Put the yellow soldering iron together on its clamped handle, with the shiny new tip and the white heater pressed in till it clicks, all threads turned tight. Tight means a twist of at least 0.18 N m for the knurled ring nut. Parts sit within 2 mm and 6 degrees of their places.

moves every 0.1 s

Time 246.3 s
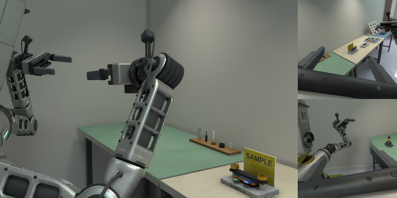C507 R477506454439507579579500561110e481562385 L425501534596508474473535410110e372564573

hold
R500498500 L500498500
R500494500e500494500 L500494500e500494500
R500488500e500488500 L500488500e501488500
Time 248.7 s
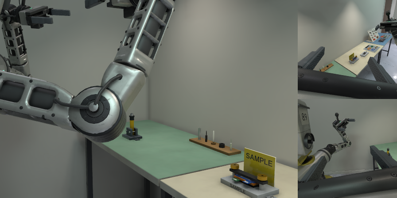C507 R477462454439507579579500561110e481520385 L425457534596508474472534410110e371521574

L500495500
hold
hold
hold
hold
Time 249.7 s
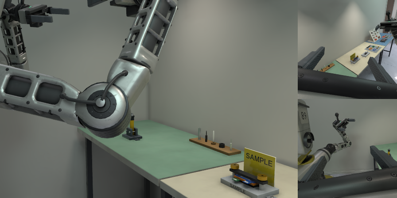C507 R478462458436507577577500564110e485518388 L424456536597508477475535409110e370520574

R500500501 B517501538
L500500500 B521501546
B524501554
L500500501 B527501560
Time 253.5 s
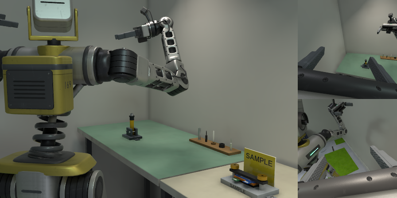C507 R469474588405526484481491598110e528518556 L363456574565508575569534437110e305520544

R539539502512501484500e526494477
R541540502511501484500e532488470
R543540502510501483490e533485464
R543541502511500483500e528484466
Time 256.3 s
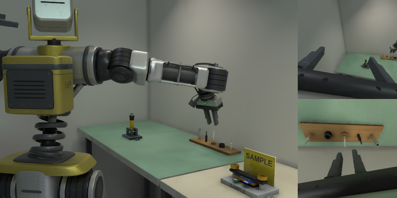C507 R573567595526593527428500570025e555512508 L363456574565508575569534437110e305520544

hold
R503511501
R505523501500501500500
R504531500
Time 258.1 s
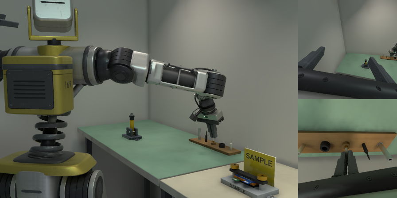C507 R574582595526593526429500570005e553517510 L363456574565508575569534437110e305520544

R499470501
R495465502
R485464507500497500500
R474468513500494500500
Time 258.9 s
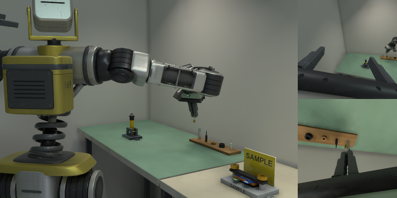C507 R551559606521593531417500555005e553515517 L363456574565508575569534437110e305520544

R452489523500488500500
R452489523500488501500
R452490523500488501500
R452490523500488500500
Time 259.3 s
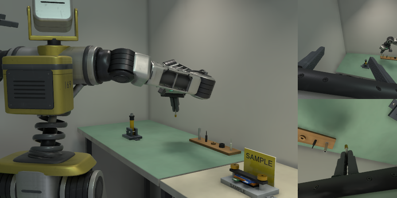C507 R530555615514593534408500540005e548519529 L363456574565508575569535437110e305520544

R452491523500487500500
R452492523500485500500
R452494523500486500500
R451495523500489500500
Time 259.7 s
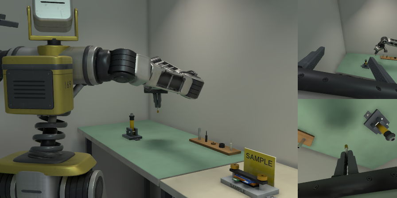C507 R510552625508593536402500521005e540520542 L363456574565508576569535437110e305520544

R451497523501490500500
R452499523501490500500
R453501522500490500500
R455502521500490500500
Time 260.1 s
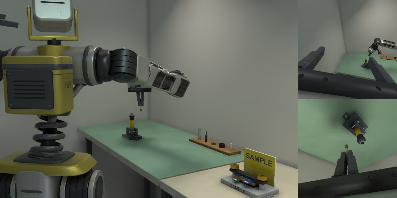C507 R489551634503593537400500506005e528520555 L363456574565508576569535437110e305520544

R464501517500492500500
R476501511500495501500
R489501505501497501500
hold
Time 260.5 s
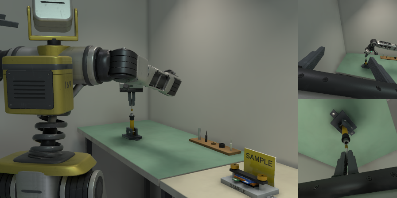C507 R480552638499593538400500499005e521520561 L363456574565508575569535437110e305520544

R500500500500500500500
hold
hold
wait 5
R500503501
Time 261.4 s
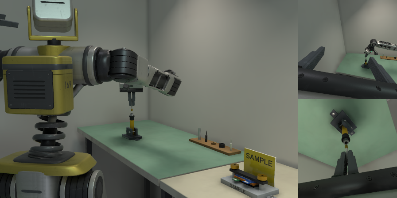C507 R480552638499593537400500499005e521520561 L363456574565508575569534437110e305520544

R500506501
R499506501
R500505500
R500504500
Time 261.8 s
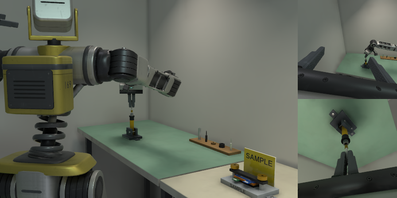C507 R480554639499593537400500499005e521520561 L363456574565508575569534437110e305520544

R500504500
R500504500
R500505500
hold
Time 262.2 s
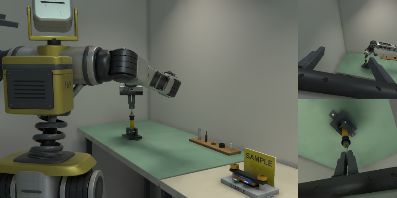C507 R480556639499593537400500499005e521521561 L363456574565508575569534437110e305520544

R500501500
hold
hold
R500503500
R500507500
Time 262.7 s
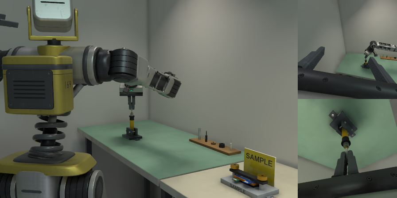C507 R480557639499593537400500499005e521522560 L363456574565508575569534437110e305520544

R500509500
R500508500
R500510499
R500512500
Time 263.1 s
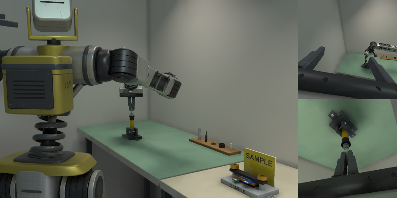C507 R480558638499592539400500499005e521522560 L363456574565508575569535437110e305520544

R500513500
R500513500
hold
R500512500
R500509500
R500504500
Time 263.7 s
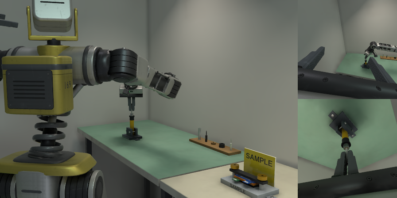C507 R480558638499592538400500499005e521522560 L363457574565508575569535437110e305520544

R500501500
R500498500
hold
hold
R500498500500500500523
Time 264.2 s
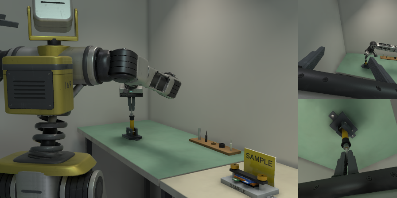C507 R480558638499593537400500499005e521522560 L363456575565508575569534437110e305520544

hold
hold
hold
R500494497
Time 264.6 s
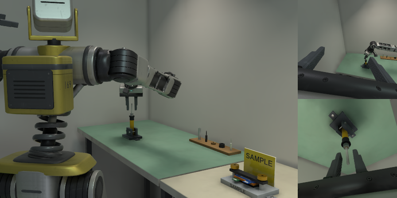C507 R480557638499593537400500499028e521522560 L363456574565508575569535437110e305520544

R500483493
R503471487
R507463481500501500500
R519467476500505500500e518491489
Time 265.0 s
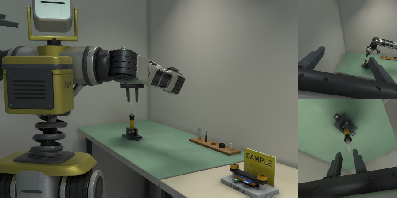C507 R482544632500593538400500500028e525517559 L363456574565508575569534437110e305520544

R535482473500510500500e525499479
R547494472499513500500
R550498471499514500500
R550499471499514500500
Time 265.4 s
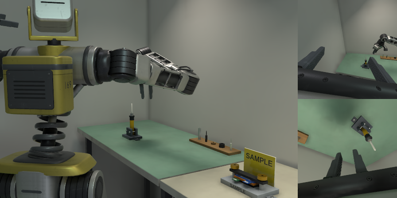C507 R502541620507593537402500519028e537517548 L363456574565508575569535437110e305520544

R550501471500513500500
R550503471500513500500
R549505471499512500500
R548508472499512500500
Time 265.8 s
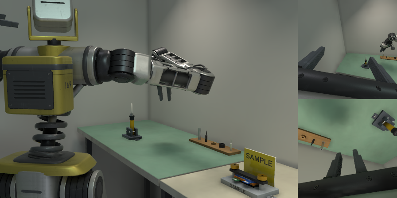C507 R523542608514593534407500537028e548515532 L363456574565508575569534437110e305520544

R548512472500513500500
R548515472500514500500
R547517472500513500500
R546519472500513500500
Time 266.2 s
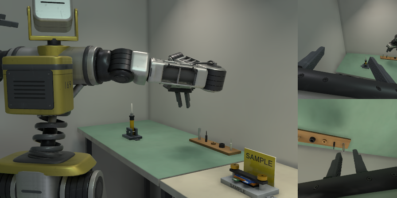C507 R543549596520593531416499554028e554511514 L363456574565508575569534436110e305520544

R546522473499513500500
R545524473499512500500
R544524474500512500500
R544524473500512500500
